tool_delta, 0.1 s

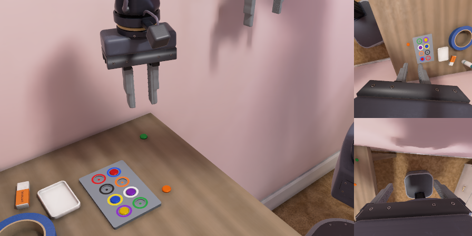R 206 310 882, 0 100 0, 69 0 72, 110. L -58 343 557, 1 100 0, -94 1 -33, 27. Camera 1299, 0 57 82, 100 -1 0

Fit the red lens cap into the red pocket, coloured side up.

R500500500 L478531530499500515500
